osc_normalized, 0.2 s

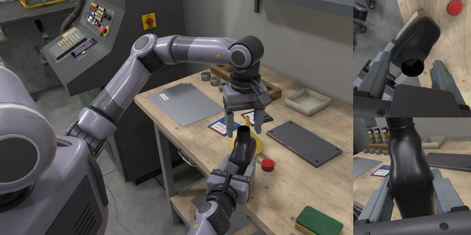R 436 340 135, 18 98 -9, 98 -18 0, 55. L 441 374 223, -1 -1 -100, 94 35 -1, 62. Camera 492 -291 712, -27 79 -55, 96 26 -10

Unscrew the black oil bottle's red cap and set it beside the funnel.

[0.000, 0.000, 0.000, 0.000, 0.000, 0.000, -0.09, 0.000, 0.000, -0.011, 0.003, -0.002, -0.005, -0.32]
